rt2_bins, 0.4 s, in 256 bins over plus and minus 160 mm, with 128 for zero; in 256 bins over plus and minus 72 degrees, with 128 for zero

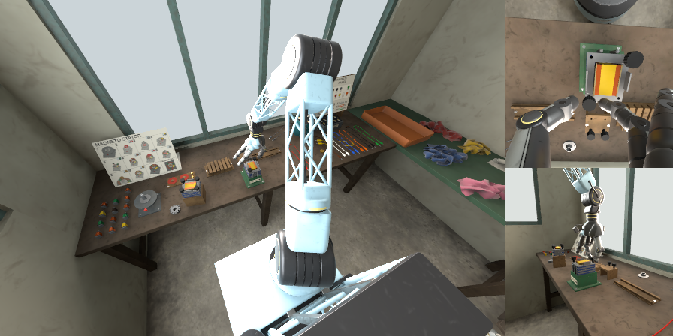R 692 -157 152, 1 2 -100, 5 100 2, 35, tips 0 -30 176, 30 119 162, 0 28 178, -30 124 158. Camera 11 171 925, 59 -27 -76, -42 -91 0

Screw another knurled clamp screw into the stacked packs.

0 141 128 146 127 128 137 196 128 128 128 128 130 125 128 129 128 128 128 128
